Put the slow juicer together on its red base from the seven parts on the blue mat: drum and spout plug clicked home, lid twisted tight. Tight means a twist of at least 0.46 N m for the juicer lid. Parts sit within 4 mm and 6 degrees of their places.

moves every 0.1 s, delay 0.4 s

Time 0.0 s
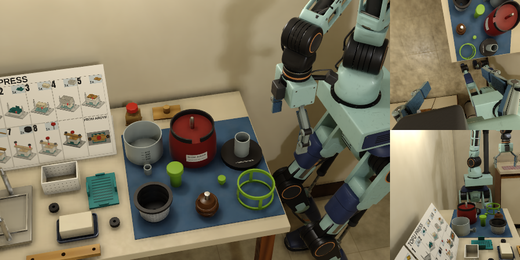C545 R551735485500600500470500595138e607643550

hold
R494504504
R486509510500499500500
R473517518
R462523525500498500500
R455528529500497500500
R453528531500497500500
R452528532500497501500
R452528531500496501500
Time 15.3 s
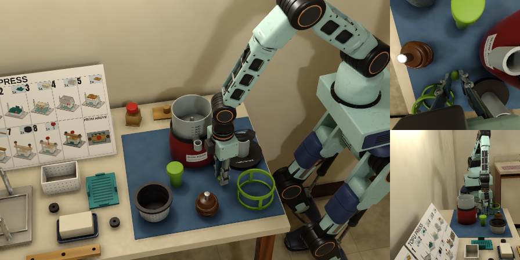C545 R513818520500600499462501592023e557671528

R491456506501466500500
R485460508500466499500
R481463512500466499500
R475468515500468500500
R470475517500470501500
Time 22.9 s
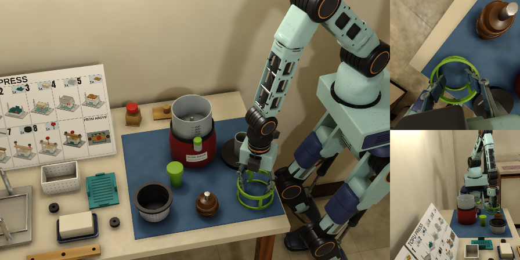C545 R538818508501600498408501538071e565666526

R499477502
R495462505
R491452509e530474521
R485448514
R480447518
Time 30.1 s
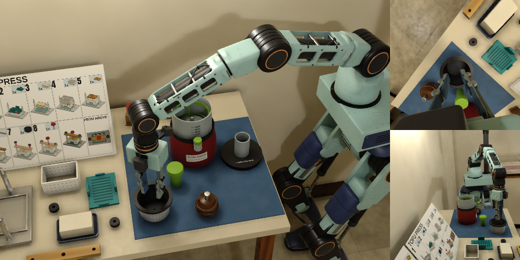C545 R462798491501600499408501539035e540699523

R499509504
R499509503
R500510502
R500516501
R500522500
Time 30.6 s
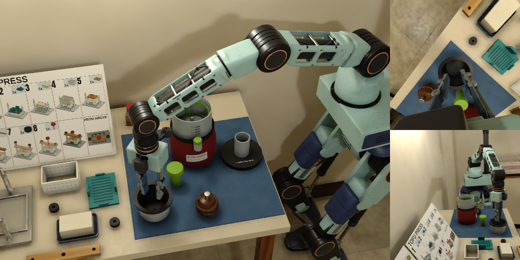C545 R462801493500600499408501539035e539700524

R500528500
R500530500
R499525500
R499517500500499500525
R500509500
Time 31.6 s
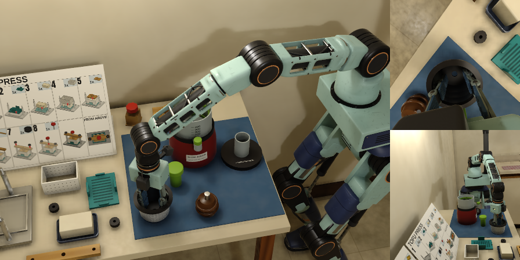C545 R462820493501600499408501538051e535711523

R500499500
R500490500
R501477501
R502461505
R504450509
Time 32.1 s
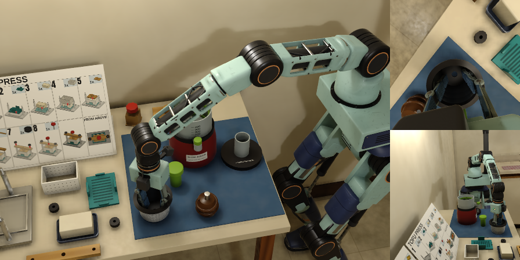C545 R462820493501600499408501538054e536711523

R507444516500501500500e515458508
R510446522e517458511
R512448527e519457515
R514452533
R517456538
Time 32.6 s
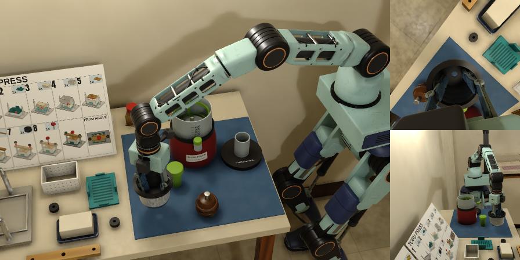C545 R463801496500600499408501538054e539699525

R518461542
R519466545
R521471548
R523478551
R524485553
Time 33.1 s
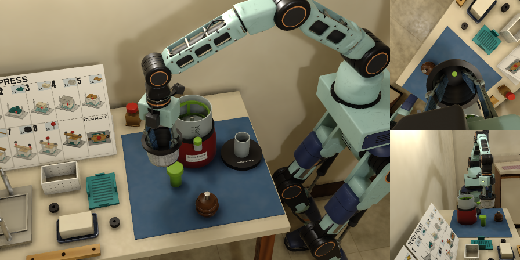C545 R471775513500600499408500539054e550676534

R523494553
R521502549
R516507536
R510507523
R505504511
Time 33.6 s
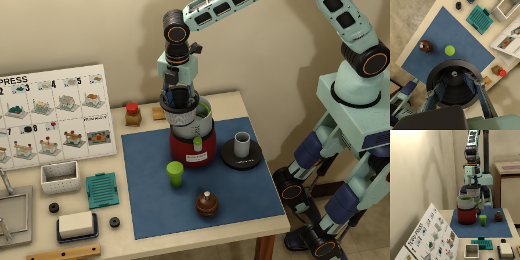C545 R483763540500600499408500539054e564659547

hold
R500500500
hold
hold
hold
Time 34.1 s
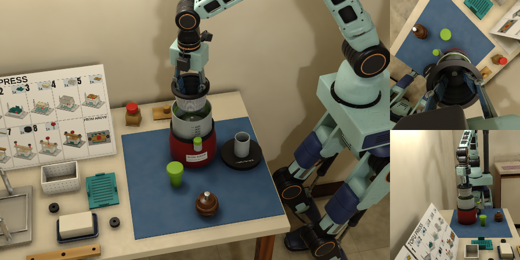C545 R489765554500600499408500539054e569655553

R500509499500500501500
R500518498
R501528499500500501500
R500532500
R500533500
R500531499
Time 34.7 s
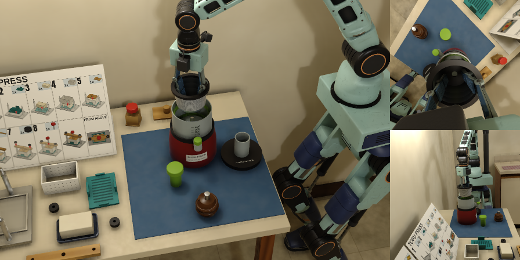C545 R489767554500600499408500539054e568655553

R500524499
R500516500
R500510501
R500507500
R500504500
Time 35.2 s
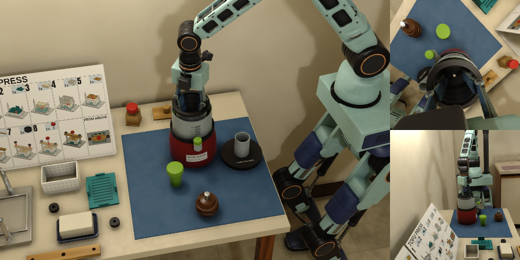C545 R489784553499600499408499539054e561660552

hold
hold
R500500500500500500490
R500499500500500500490
R500499500500500499490
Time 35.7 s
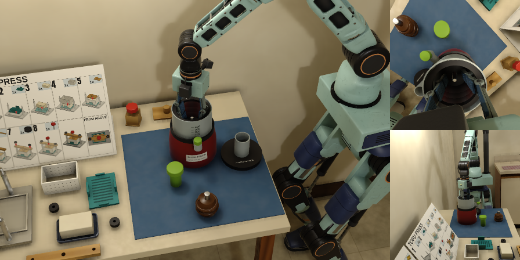C545 R489789553499600499408499539054e558662552

R500500500500500499492
hold
hold
hold
hold
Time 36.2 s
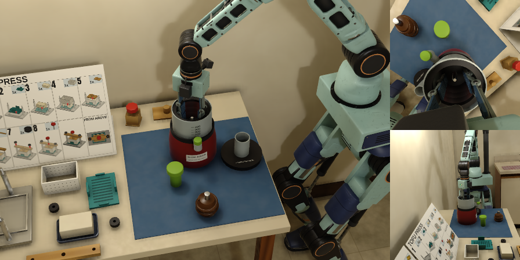C545 R490789553499600499408499539046e558662552

R500488500e507495497
R500475500
R500461500
R500453500500500500503
R502459495
R503469488
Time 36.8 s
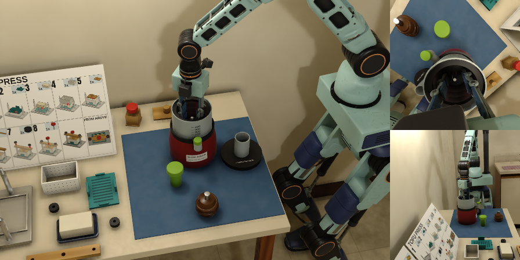C545 R489787553499600499408499539039e559662552

R505484474
R508495460
R510506450
R511515444
R512523442499500499500
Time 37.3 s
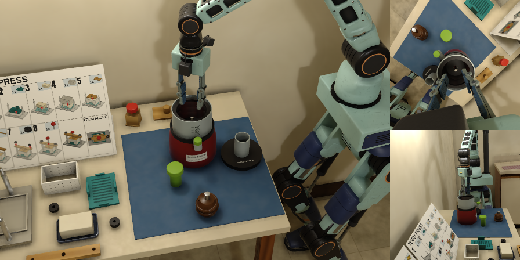C545 R490767551498600499408499539042e569655552

R511527443
R511530447
R510532448
R509535452e489519470
R508537458499500499500e489521471
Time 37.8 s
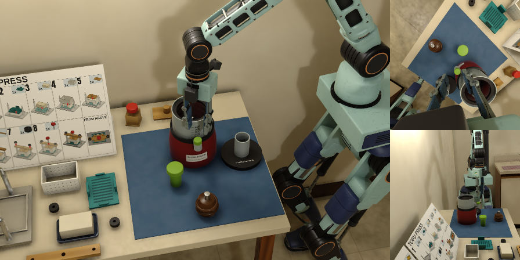C545 R495771524499600499408500539042e570656543

R506533471
R502523486
R501511495
R500503499
hold
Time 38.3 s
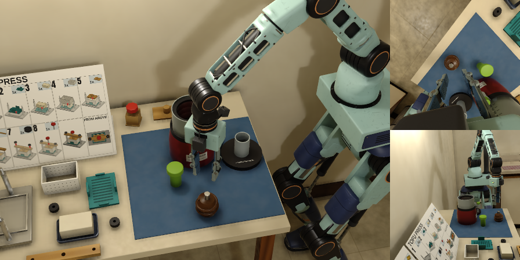C545 R501790497501600499408501539042e564666527

hold
hold
R500504501
R500508503
R500510504
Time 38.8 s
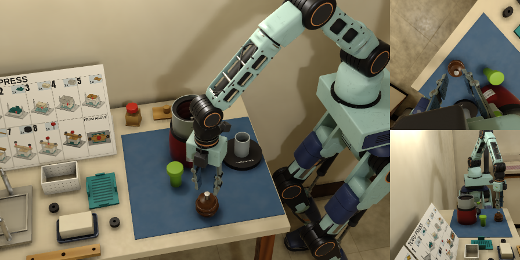C545 R501796493501600498408501539042e562669524

R500511503500499500500
R500512502
R500512501
R500513500
R500514500500500501467
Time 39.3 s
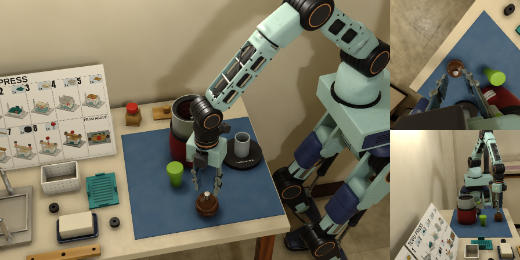C545 R501799494501600498408502539042e561670524

R499509500
R499503500
hold
hold
hold
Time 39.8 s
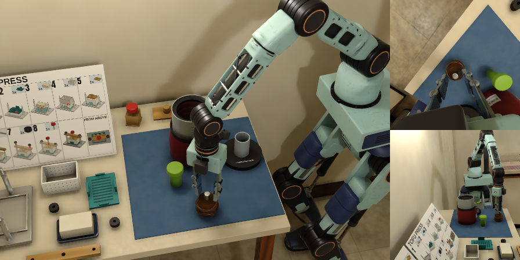C545 R501806494501600498408501538042e558673523

hold
hold
R500488501
R500474503
R499457510
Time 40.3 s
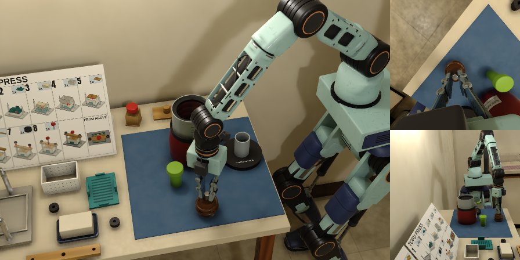C545 R501807494500600498408501538017e557674523

R497447518
R495442526
R494443531
R493447535
R492449539
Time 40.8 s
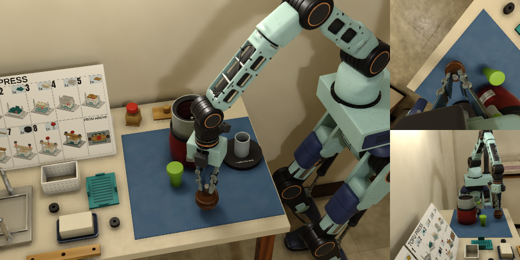C545 R501797496500600498408500538017e562668526

R491453543
R490457546
R489463551
R489470555
R489485554
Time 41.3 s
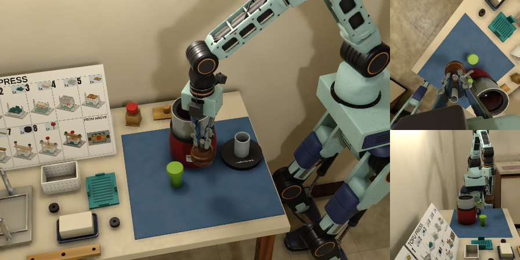C545 R498766514500600498408501538017e572655540

R490498550
R492508538
R494511525501501500500
R497507511
hold
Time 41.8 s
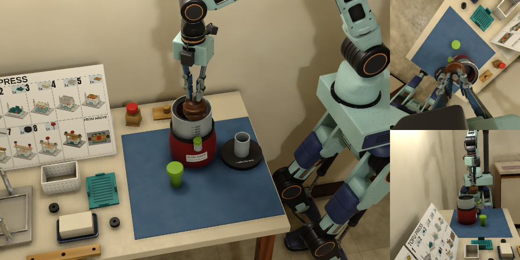C545 R492749541500600498408501538017e576651551

hold
R501500499
hold
hold
hold
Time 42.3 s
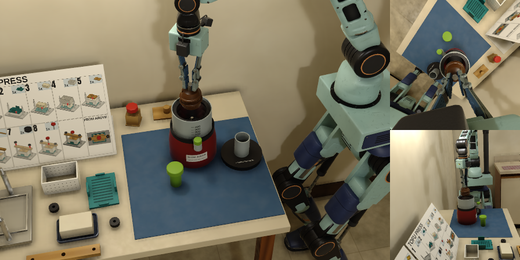C545 R489753554500600499408501539017e573653554

R500505500
R500511500
R500515500
R500516500
R501518500e494504495
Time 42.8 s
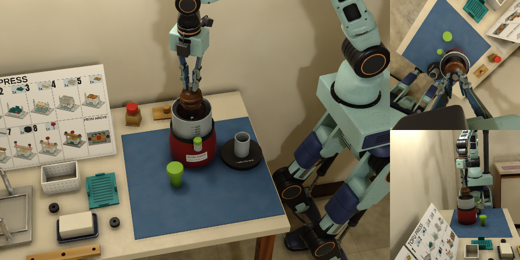C545 R490753553500600499408500539017e573653554

R500522500
R500526499
R500527500
R500523500
R500517500
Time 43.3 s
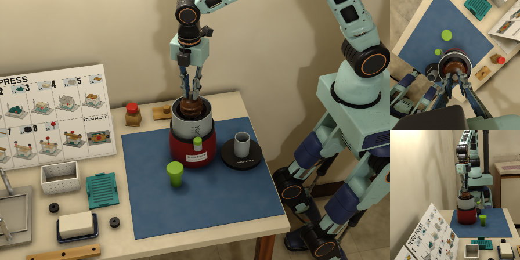C545 R490762553500600499408501539017e570654553

R500511500
R501507500
hold
R500502500
hold
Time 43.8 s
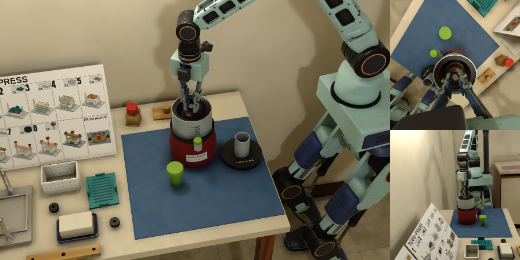C545 R490775553500600499408501539017e565658552

hold
R500501500500500500514
hold
hold
hold
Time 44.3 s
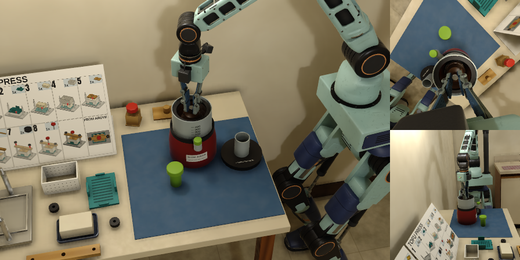C545 R490776553500600499408500539017e565658552

hold
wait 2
R500489500
R502479500500500500540
R509474499500500500540
R519475498500500499540
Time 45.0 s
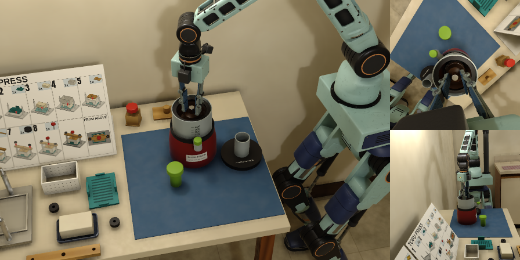C545 R490776553500600498408500539031e565658552

R537479496
R552485494
R559498493
R557514493
R547532495
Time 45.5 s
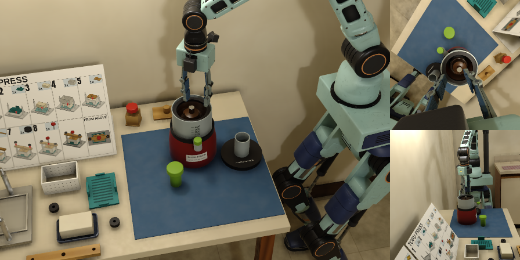C545 R496764553500600498408501539059e572653553

R537546495
R524554496
R515557498
R507545500
R503529500
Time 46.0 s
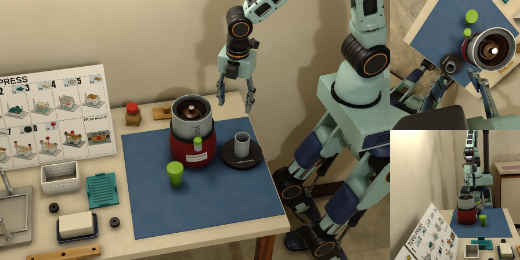C545 R524771549500600499408500539072e593645556

R501514499499499500500
R501505500
R500500500500500500500
hold
hold
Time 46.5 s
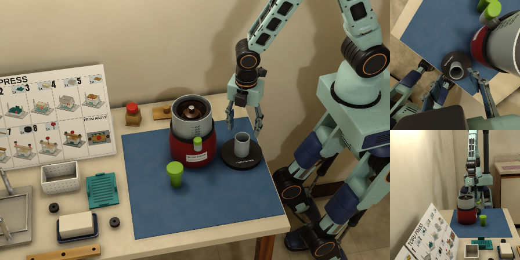C545 R530795548501600499408501539072e579650552

hold
R499504502
R498509503
R498511503
R499511503501500500500
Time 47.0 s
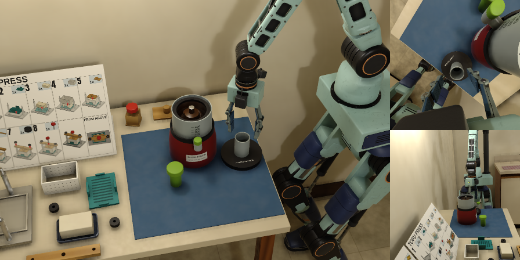C545 R530795548501600498408502539072e577651552

R499514502
R499517501
R499517500
R500514500500501501464
R501509500
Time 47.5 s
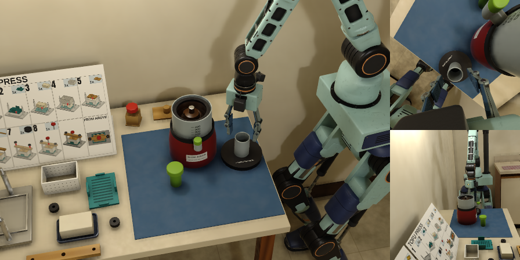C545 R529800550501600499408501539072e573653552

R500504500
hold
hold
hold
hold
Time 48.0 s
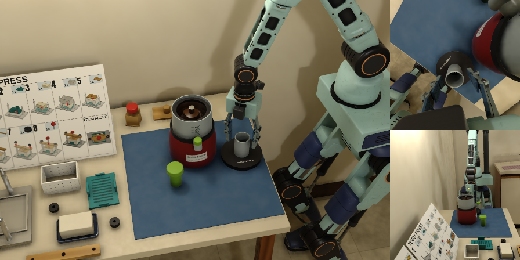C545 R529808550500600499408501540072e566657551

hold
hold
R502490499
R503478498
R506464497
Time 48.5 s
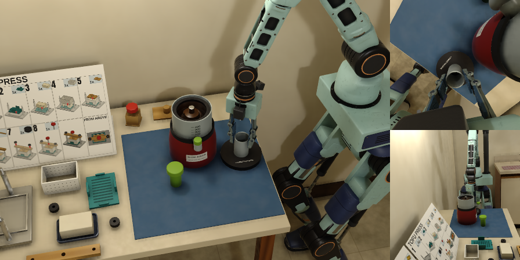C545 R529808550500600499408501539046e566657551

R508455496
R507445495
R504441495
R499439495
R493441497
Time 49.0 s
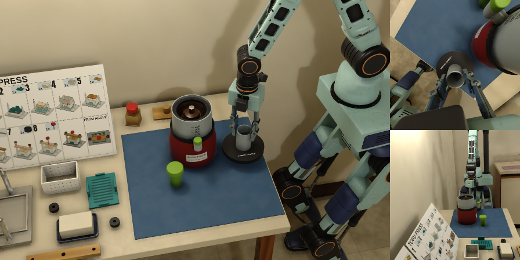C545 R531796549500600499408500539046e575652551

R484442499
R476444501
R466451503
R456460505
R447475506
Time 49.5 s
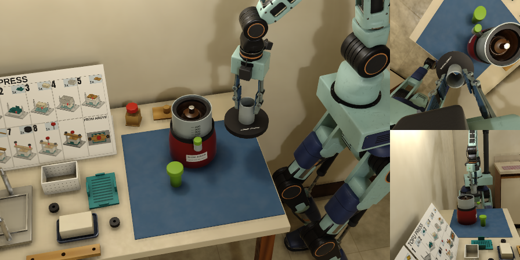C545 R531764546500600499408500539046e601643558

R443490506
R443507506e450516485
R449519506
R463522503
R478518502
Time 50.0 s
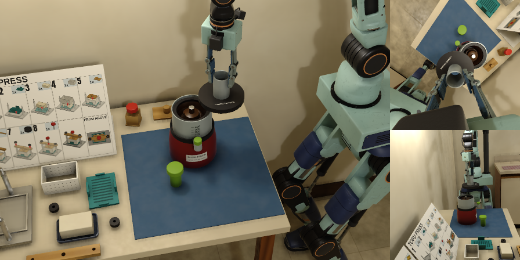C545 R508743549501600499408501539046e595645556

R490510501
hold
hold
hold
hold
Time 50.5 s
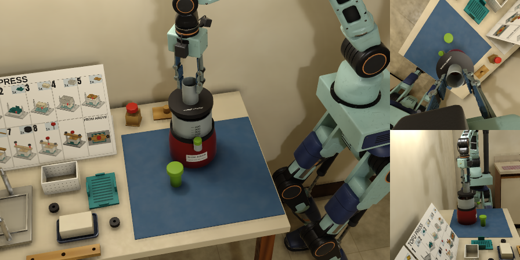C545 R489752551501600499408501539046e573653551

R501502501
R502505502
R503507504
R503507504
R502506503
R502507502
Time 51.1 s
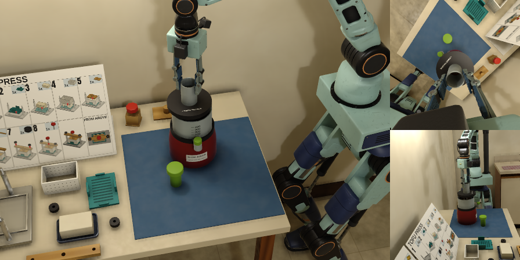C545 R488752551500600499408501539046e572653551

R501508502
R501508501
R500508500
R500507499
hold
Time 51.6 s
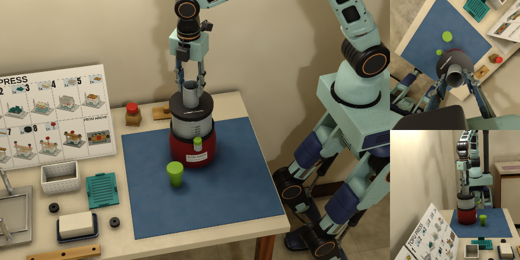C545 R490756553500600499408501539046e572653552

hold
R500502499500515500500
R500502499500532500500
R500501499500544500500
R501501499500551500500
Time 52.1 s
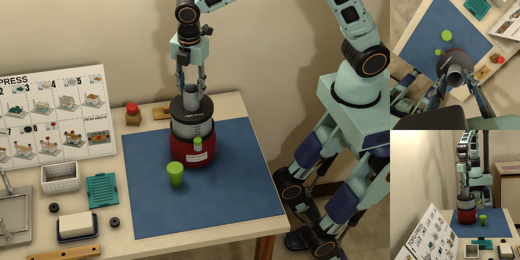C545 R490760553500600499408501539046e571654552

R501501499500555500500
R501500499500552499500
R501500499500545499500
R501500499500537500500e500503489
R501499498500529500500
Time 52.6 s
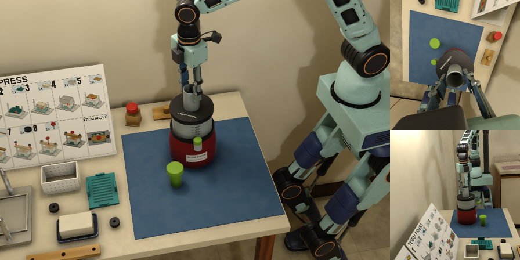C545 R490760553500600499448501585046e571655549

R501499498500523500500
R501499498500519500500
R501499498500518500500
R501499498500514500500
R501499498500510500500
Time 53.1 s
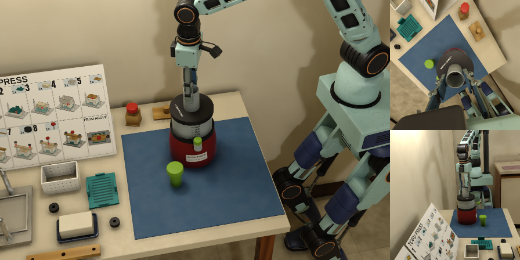C545 R490760553500600499522501597046e571656544

R500499500500498500500
hold
hold
hold
hold
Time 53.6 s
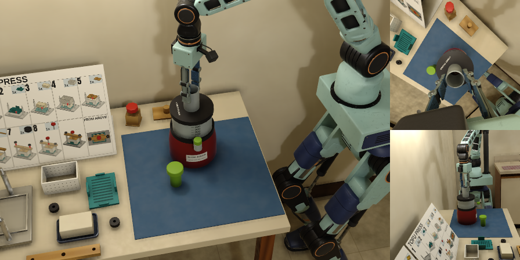C545 R490760553500600500545500589047e571656542

R499499500500498500513
hold
R500499500
hold
hold
hold
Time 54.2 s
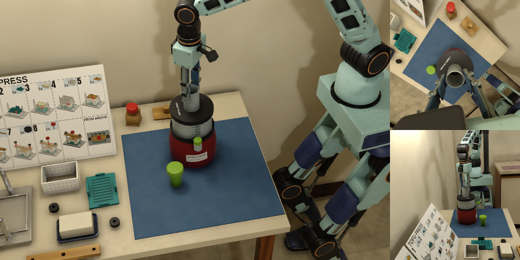C545 R489760553500600500542500591052e571656542

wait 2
R500489500
R500478500500500500514
R500476497500499500500
R498481492500497500500
R491485476500491500500
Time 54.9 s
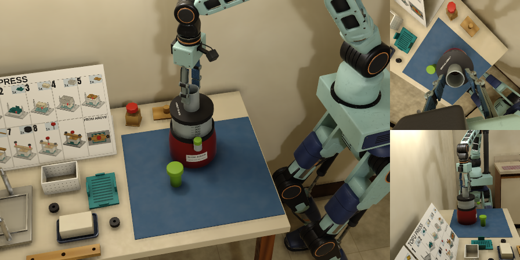C545 R490760553500600500541500591060e571656542

R486489461500486500500
R484502452500481500500
R484517452500477500500
R485534456499475500500
R487548464499475500500
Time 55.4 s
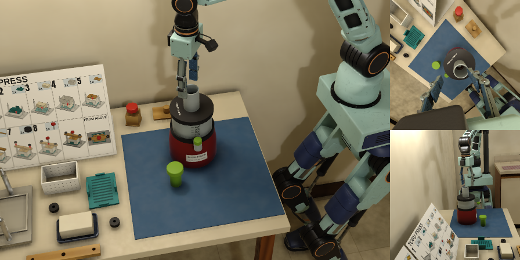C545 R487749546500600500532500595074e573655543

R490557474499479500500
R493561482499484500500
R496564489500491501500
R498559494e483523488
R499546497e487519490
